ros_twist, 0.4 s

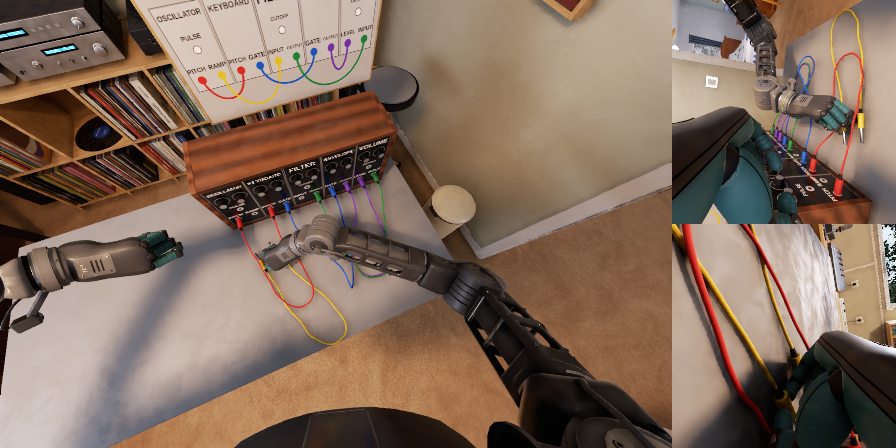R 406 160 861, 47 39 -79, -64 77 0, 2, tips 17 33 106, 18 58 108, 6 44 71, -10 40 62. L 381 329 1078, 65 -10 -75, 14 99 -1, 14, tips 17 -27 107, 17 -67 108, 6 -43 75, -10 -40 66. Base. Head -5 68. Camera 217 -5 1515, 37 -3 -93, -8 -100 0

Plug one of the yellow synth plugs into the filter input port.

right_twist: {linear: {x: -0.001, y: -0.001, z: 0.068}, angular: {x: 0.00, y: 0.00, z: -0.04}}
right_gripper: {position: 0.000}
right_thumb: {thumb_x: 0.002, thumb_y: -0.004, thumb_z: 0.002}
right_index: {index_x: 0.000, index_y: 0.003, index_z: 0.003}
right_middle: {middle_x: 0.000, middle_y: 0.000, middle_z: -0.008}
right_ring: {ring_x: 0.000, ring_y: 0.003, ring_z: -0.008}
left_twist: {linear: {x: 0.000, y: 0.000, z: 0.000}, angular: {x: 0.00, y: 0.00, z: 0.00}}
left_gripper: {position: 0.014}
left_thumb: {thumb_x: 0.000, thumb_y: 0.000, thumb_z: 0.000}
left_index: {index_x: 0.000, index_y: 0.000, index_z: 0.000}
left_middle: {middle_x: 0.000, middle_y: 0.000, middle_z: 0.000}
left_ring: {ring_x: 0.000, ring_y: 0.000, ring_z: 0.000}
cmd_vel: {linear: {x: 0.000, y: 0.000}, angular: {z: 0.000}}
head: {pan: 0.00, tilt: 0.00}
